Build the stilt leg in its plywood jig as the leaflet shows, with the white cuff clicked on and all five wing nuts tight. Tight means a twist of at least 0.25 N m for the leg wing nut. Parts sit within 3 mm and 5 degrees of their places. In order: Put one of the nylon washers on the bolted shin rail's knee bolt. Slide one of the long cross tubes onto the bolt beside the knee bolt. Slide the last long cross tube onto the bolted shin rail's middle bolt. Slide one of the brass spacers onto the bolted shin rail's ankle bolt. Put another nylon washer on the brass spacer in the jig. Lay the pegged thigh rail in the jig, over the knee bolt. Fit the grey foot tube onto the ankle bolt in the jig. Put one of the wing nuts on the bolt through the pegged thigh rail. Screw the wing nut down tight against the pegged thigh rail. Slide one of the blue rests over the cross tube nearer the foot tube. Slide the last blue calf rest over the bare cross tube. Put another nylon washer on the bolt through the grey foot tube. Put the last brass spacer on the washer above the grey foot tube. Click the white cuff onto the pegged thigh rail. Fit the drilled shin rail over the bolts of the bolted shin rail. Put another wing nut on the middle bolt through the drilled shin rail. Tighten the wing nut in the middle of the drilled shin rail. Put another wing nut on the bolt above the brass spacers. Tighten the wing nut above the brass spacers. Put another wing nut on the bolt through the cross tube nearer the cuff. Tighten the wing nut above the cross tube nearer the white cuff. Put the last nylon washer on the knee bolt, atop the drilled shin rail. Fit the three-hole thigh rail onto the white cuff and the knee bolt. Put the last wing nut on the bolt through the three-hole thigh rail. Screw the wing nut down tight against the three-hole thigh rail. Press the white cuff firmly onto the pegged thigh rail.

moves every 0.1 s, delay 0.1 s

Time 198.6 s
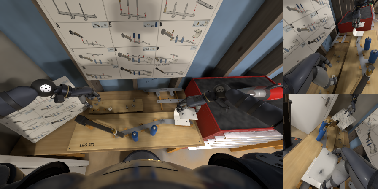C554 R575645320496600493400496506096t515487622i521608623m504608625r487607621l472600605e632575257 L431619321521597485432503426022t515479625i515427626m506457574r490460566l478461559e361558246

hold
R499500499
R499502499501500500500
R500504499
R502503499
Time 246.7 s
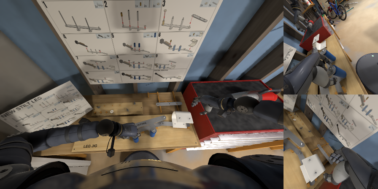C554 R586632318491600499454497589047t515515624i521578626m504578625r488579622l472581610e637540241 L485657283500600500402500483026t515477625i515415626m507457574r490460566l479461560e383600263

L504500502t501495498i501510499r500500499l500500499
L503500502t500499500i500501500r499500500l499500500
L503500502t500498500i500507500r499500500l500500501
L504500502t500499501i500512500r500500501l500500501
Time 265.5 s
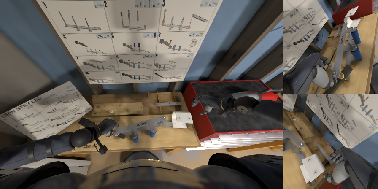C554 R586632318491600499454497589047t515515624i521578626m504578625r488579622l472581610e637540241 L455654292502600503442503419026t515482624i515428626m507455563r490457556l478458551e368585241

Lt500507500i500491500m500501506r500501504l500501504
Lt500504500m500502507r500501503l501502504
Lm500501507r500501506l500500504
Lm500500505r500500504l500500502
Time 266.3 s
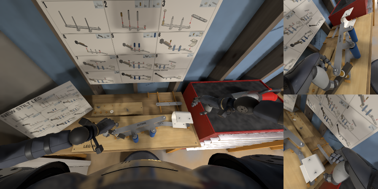C554 R586632318491600499454497589047t515515624i521578626m504578625r488579622l472581610e637540241 L452656292501600502433502426037t515489625i515418626m507456574r490459564l478460557e366582242

L487500496499518500500r500501501
L499499496499517501500r500501501
L508499496500517501500l501501501
L510500496500515501500
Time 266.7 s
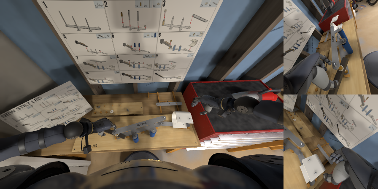C554 R586632318491600499454497589047t515515624i521578626m504578625r488579622l472581610e637540241 L448656291501600500416501446037t515489625i515418626m507456574r490460566l478460559e364574244

L508500493499511500500
L506500489499506500500
L502500486
L498500485
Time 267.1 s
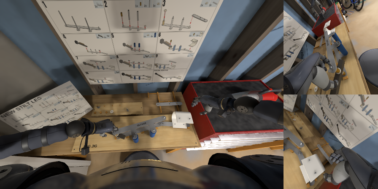C554 R586632317491600498454497589047t515515624i521578626m504578625r488579622l472581610e637540240 L451656288500600500409500458037t515489625i514417625m507456574r490460566l479461560e364574246

L495500486i502501500
L491500489i502503500
L488501493i502504500
L486501497i501506500
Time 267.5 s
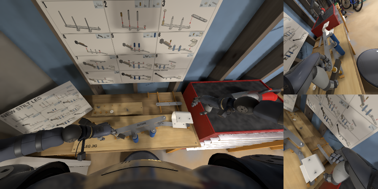C554 R586632318491600499454497589047t515515624i521578626m504578625r488579622l472581610e636540241 L448656283500600500409500458039t515489625i515414625m507456574r490460566l479461560e363571243

L485501501
L486501506i500507500
L489501510i500508500
L492500513
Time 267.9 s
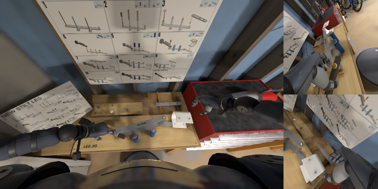C554 R586632318491600499454497589047t515515624i521578626m504578625r488579622l472581610e636540241 L443656284501600500409500458038t515489625i516416625m507456574r490460566l479461560e362568241

L496500514i499505500
L500500515
L504500514i498500500
L507500512i497497500
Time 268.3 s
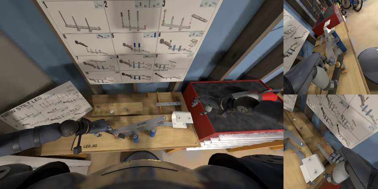C554 R586632318491600499454497589047t515515624i521578626m504578625r488579622l472581610e637540241 L443656289500600499409500458033t515489625i517424625m507456574r490460566l479461560e362568243

L511500509i497495500
L513501505i498492500
L514501500i499491500
L513500495i499490499
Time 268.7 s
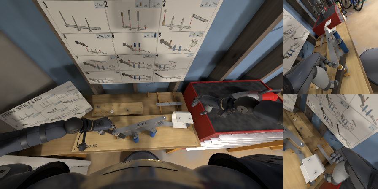C554 R586632318491600499454497589047t515515624i521578626m504578625r488579622l472581610e637540241 L448656292500600499409500458034t515489625i514423625m507456574r490460566l479461560e364572246

L511500491i500492499
L507500487
L503499486i501496500
L498499486i502499501
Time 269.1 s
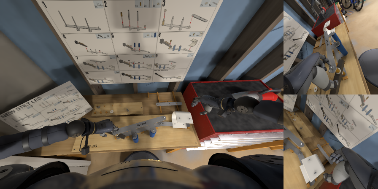C554 R586632318491600499454497589047t515515624i521578626m504578625r488579622l472581610e637540241 L451656288500600500409500458038t515489625i513414624m507456574r490460566l479461560e364575246

L494500488i503501501
L492501489i503504501
L489501492i502506501
L486500496i502507501
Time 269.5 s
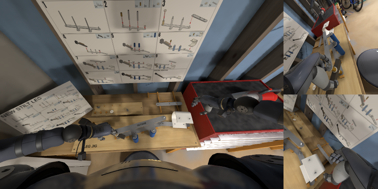C554 R586632318491600499454497589047t515515624i521578626m504578625r488579622l472581610e637540241 L449656283501600500409500458040t515489625i515411625m507456574r490460566l479461560e363572243

L485501501i501509500
L486501506i501509500
L488501509i500509500
L492501512i499508500
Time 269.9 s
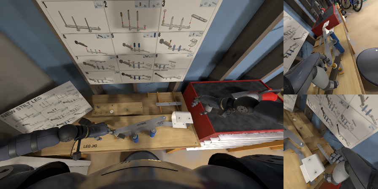C554 R586632318491600499454497589047t515515624i521578626m504578625r488579622l472581610e636540241 L443656284501600500409500458038t515489625i517416625m507456574r490460566l479461560e362568241

L496500514
L500500515
L504500514i498500500
L508500512i498498500
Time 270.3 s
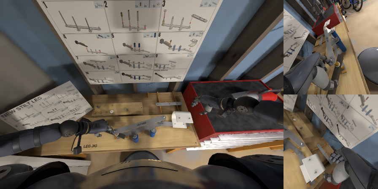C554 R586632318491600499454497589047t515515624i521578626m504578625r488579622l472581610e637540241 L443656289500600499409500458033t515489625i517424625m507456574r490460566l479461560e362569243

L508500509i498495500
L504500506i498493500
Li498491500
Li498491500
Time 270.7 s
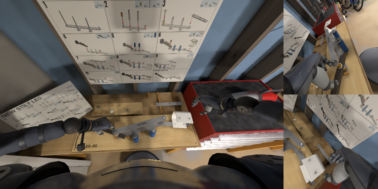C554 R586632318491600499454497589047t515515624i521578626m504578625r488579622l472581610e637540241 L445656292500600499409500458033t515489625i515424625m507456574r490460566l479461560e363571245

Li499491499
Li500492499
L503500501i500493500
L507500501
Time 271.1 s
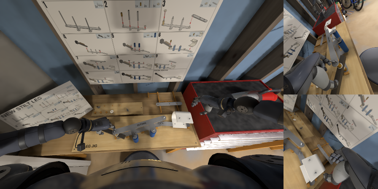C554 R586632318491600499454497589047t515515624i521578626m504578625r488579622l472581610e637540241 L445656292500600500409500458037t515489625i514418625m507456574r490460566l479461560e363571245

L512500499i501495500
L513500496
L512500492
L509500489i501498500
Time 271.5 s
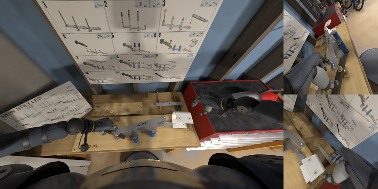C554 R586632318491600499454497589047t515515624i521578626m504578625r488579622l472581610e637540241 L449656291500600500409500458039t515489625i514414625m507456574r490460566l479461560e364574246

L505500487i501500500
L500500486i502502501
L496500486
L493500489i502504501
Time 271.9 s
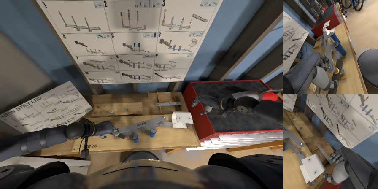C554 R586632318491600499454497589047t515515624i521578626m504578625r488579622l472581610e637540241 L451656286500600500410500457039t515489625i514412625m507456574r490460566l479461560e364574245

L489500492i501506500
L487500495i501507500
L486501499i501508500
L486501504i500508500
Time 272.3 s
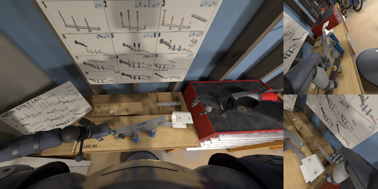C554 R586632318491600499454497589047t515515624i521578626m504578625r488579622l472581610e636540241 L446656283500600500409500458039t515489625i516413625m507456574r490460566l479461560e362570241

L487501508i500509500
L490500511
L494500514
L499500515i498502500
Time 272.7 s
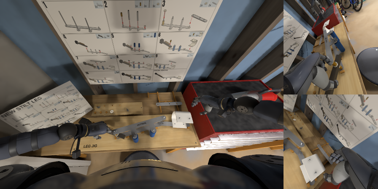C554 R586632318491600499454497589047t515515624i521578626m504578625r488579622l472581610e637540241 L442656286500600499409500458035t515489625i517421626m507456574r490460566l479461560e362568241

L503500515
L507500512i498498500e503506511
L510500510i498496500
L512501506i498494500
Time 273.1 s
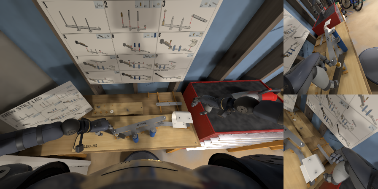C554 R586632318491600499454497589047t515515624i521578626m504578625r488579622l472581610e637541241 L444657291500600499409500458033t515489625i515425625m507456574r490460566l479461560e363570245

L514501502i499492500
L514500497i499491500
L513500493i500491500
L510500489i501493499
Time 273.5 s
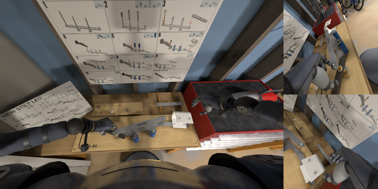C554 R586632318491600499454497589047t515515624i521578626m504578625r488579622l472581610e637541241 L449657291500600500409500458036t515489625i514420625m507456574r490460566l479461560e364574247

L506500486i501495499
L501499485i502497500
L497499486
L493500488i502502501
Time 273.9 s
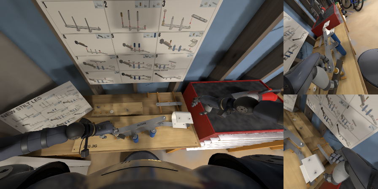C554 R586632318491600498454497589047t515515624i521578626m504578625r488579622l472581610e637541241 L450657286500600500410500457040t515489625i514412625m507456574r490460566l479461560e364574245

L490500491i502505501
L488501495i502507500
L487501498i501509500
L486501502i501509500
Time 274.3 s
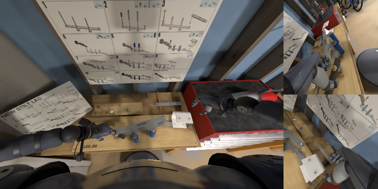C554 R586632318491600499454497589047t515515624i521578626m504578625r488579622l472581610e636541241 L446657283500600500409500458040t515489625i516412625m507456574r490460566l479461560e362570242

L487501507i500509500
L490500511i500509500
L494500514i499507500
L499500515
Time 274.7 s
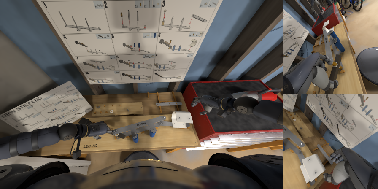C554 R586632318491600499454497589047t515515624i521578626m504578625r488579622l472581610e637541241 L442657286500600499409500458035t515489625i517420625m507456574r490460566l479461560e362568242

L502500514i498501500
L506500512i498498500
L510500510i498496500
L512500507i498494500
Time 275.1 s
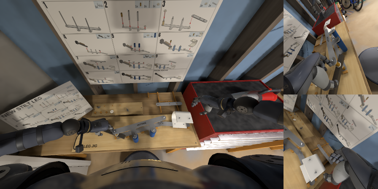C554 R586632318491600499454497589047t515515624i521578626m504578625r488579622l472581610e637541241 L444657291500600499409500458033t515489625i516425625m507456574r490460566l479461560e363570245

L514500503i498492500
L514501498i498491501
L513501493i499490501
L511500489i500492500
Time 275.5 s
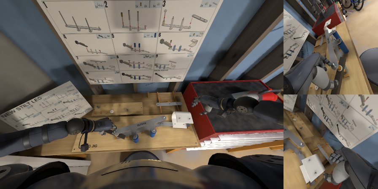C554 R586632318491600499454497589047t515515624i521578626m504578625r488579622l472581610e637541241 L449657291500600500409500457035t515489625i513420626m507456574r490460566l479461560e364574247

L508499488i501494500
L504499491i502496499
Li503498500
Li503500500
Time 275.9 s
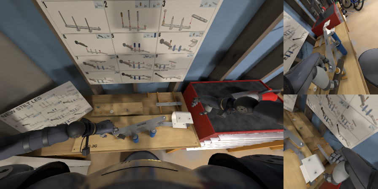C554 R586632318491600499454497589047t515515624i521578626m504578625r488579622l472581610e637541241 L451657288500600500410500457039t515489625i513413625m507456574r490460566l479461560e364575246

Li503502500
Lt500496500i502504500
L504500498t500489500i501512500
L505500499i501513501
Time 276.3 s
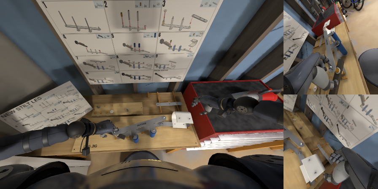C554 R586632317491600498454497589047t515515624i521578626m504578625r488579622l472581610e637541241 L451657288500600500410500457036t515487625i514415625m507456574r490460566l479461560e364575246

L504500500t500491500i501512500
L503500501t500491500i502512500
L503500501t500491500i501514500
L503500501t500497500i501514500
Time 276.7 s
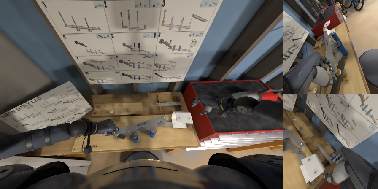C554 R586632317491600499454497589047t515515624i521578626m504578625r488579622l472581610e637541241 L452657289500600500410500457019t515474625i514424626m507456574r490460566l479461560e365576247

L502500501t500497500i501510499
L502500501t501496499i502510498
L502501502t501487496i503517495m500500498r500499498l500500498
L503500502t502481494i504523493m500500497r500500497
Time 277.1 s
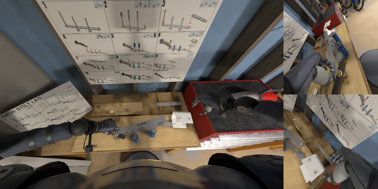C554 R586632318491600499454497589047t515515624i521578626m504578625r488579622l472581610e637541241 L454657290500600500410500457009t515469624i515432626m507456574r490460566l479461560e365578248

Lt502481493i504523492m500500497r500500497l501500497
L501500500t501484493i504521492m500500497r500500497
Lt500488495i503517493m500500497r500500497l501499497
L501500500t499491497i502513495m500500497r500500497
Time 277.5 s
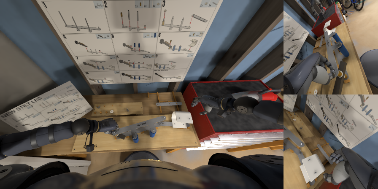C554 R586632318491600499454497589047t515515624i521578626m504578625r488579622l472581610e637541241 L455657291500600500410500457000t518460622i517441624m507456570r490460562l479461556e366579249

Lt498497500i500507498m500500497r500500497l500500498
L501500501500502500500t498504501i499500500m500500497r500500497l500500498
L501500501500509500500t498508502i499496501r499499499l500499499
L501500501500516500500m500500502r499499502l500500501
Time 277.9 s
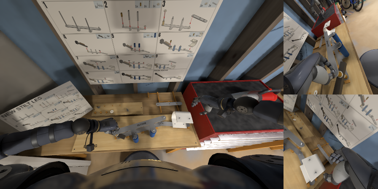C554 R586632318491600499454497589047t515515624i521578626m504578625r488579622l472581610e637541241 L455657291500600500408500460000t517463623i516440624m507456566r491460558l479460553e366579250

L500500501500523500500t498505501m499501504r500500504l500500503
L500500501500528500500t498500500i500501500m499500504l500501503
L500500500500530500500t498497499i500504499
L500500500500531500500t498494499i501507499m500500499r500499499l500500499
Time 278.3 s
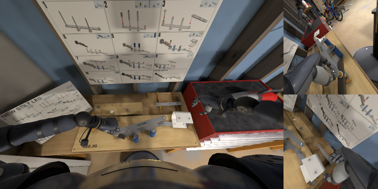C554 R586632318491600499454497589047t515515624i521578626m504578625r488579622l472581610e637541241 L455657291500600500400500495007t518468624i515436625m506456570r490460562l479460556e367578256

L500500500500531500500t497493498i501508498m500500497r500499497l501499498e510503523
L500500500500531500500t498492498i502510498l501499498
L500500500499531500500t497494498i501508498m500500497r500500497l501499498
L500500500499529500500t497496499i501506498m500499498r499499498l500499498
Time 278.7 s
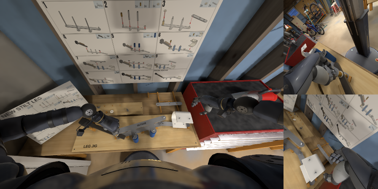C554 R586632318491600499454497589047t515515624i521578626m504578625r488579622l472581610e637541241 L455657291500600500408500540005t519466624i515437625m506456567r490459560l479460554e371579265

L500500500500522500500t496498500i501505499l500500499
L500500500500514500500t496499500i501504499m500500501r500500501l500500501
L499500500500511501500i501503499m500501503r500501502l500501502
L499500500500510501500t495500499m500501504r500501503l500501503
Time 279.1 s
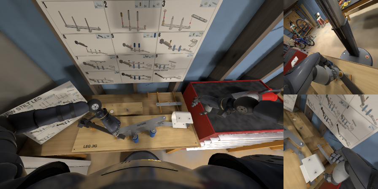C554 R586632318491600499454497589047t515515624i521578626m504578625r488579622l472581610e637541241 L455657291500600500423500564006t521467624i515436626m506456566r490459559l479459553e376581271

L499500499500510500500r500500503
L500500499500513500500m500500503l501501502
L499500499500520500500t495496499i501508498m500500501r500500501l501500501
L499500500500527500500t496491498i502512497m500499499r500500499l500500499
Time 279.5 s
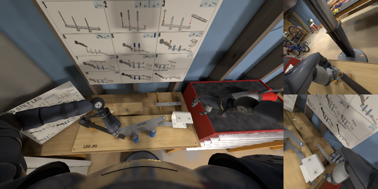C554 R586632318491600499454497589047t515515624i521578626m504578625r488579622l472581610e637541241 L455657291500600500436500577006t521467624i515436625m506457570r490459562l479461556e378582275

L499500500500530500500t496487496i503516495m500500497r500500497l500500498e518500524
L499500500500531501500m500500497l501499498
L499500499500531501500t494491497i502514496m500500497r500500497l501499498
L498500499500531500500t494493498i502512497m500500497r500499497l500499498
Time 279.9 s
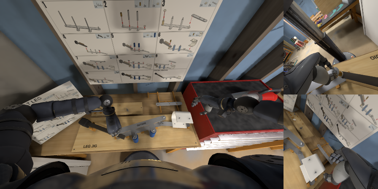C554 R585632318491600499454497589047t515515624i521578626m504578625r488579622l472581610e636540241 L455657291500600500475500597003t523465623i515436625m506457567r490459560l479460554e385583284

L497500500500531500500t493494498i502511497l500500498
L497500500500530501500t493495499i502510498m500499498l500499498
L497500500500523501500t492497499i501508498r499499499
L497500500500515501500t491498499i501507498m500499500r499499500l500499500
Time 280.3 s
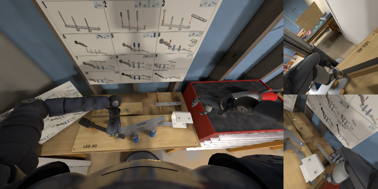C554 R585632318491600499454497589047t515515624i521578626m504578625r488579622l472581610e636540241 L455657291500600500517500598005t525466624i515436626m507456564r490458557l478459552e393584291

L498500500500499500500t490499500i501506499m500500502r500500502l500501502
Lm500500503
Lm500501503r500501502l501501502
Lr500501502
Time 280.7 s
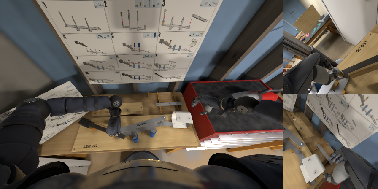C554 R586632318491600499454497589047t515515624i521578626m504578625r488579622l472581610e637540241 L456657291501600499519501598006t524467624i515436626m507456566r490458559l478459553e394584292

hold
L499501500500500500500t492498499m500500501
L499500500500494500500t492502500i501501499m500500502r500500501l500500501
L499500500500487500500t491511501i500492500m500499504r500500502l501501502
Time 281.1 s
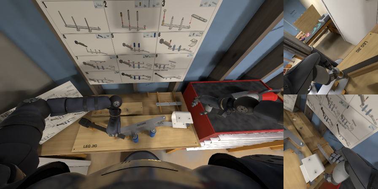C554 R586632318491600499454497589047t515515624i521578626m504578625r488579622l472581610e636540241 L455657291500600499517501599005t524467624i515436626m507457567r490459560l479460554e394584292

L499500500500483500500t492519501i500484500m500499504r500500504l501502503
L500500500500482500500t493520500i500483500m499499504r500499503l500502503
L501499500501483499500t495516499i500489499r500500502l500500502
L501499500500486499500t498506499i500496499m500501503r500500502
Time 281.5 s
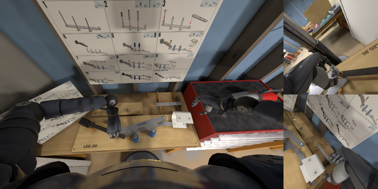C554 R586632318491600499454497589047t515515624i521578626m504578625r488579622l472581610e637540241 L456657291500600499492501600032t516486625i515420626m506456572r490459564l479462558e390584288

L500491500500491500500t500501500l500500501
L498481501500495500500t501498500r500501501l500500501
L490478511501493498500r500501501
L479482522501488497500t500499500e481481489
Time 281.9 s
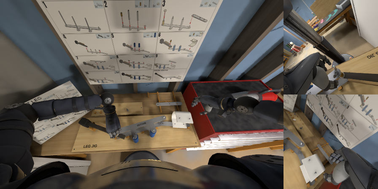C554 R586632318491600499454497589047t515515624i521578626m504578625r488579622l472581610e637540241 L455652292501600500479501598036t515488624i515418625m506457575r490459566l479461559e386582285

L471493531501484496500e481485485
L467504535501481495500e484494482
L465513536502478495500e486497482
L465517537503476495500
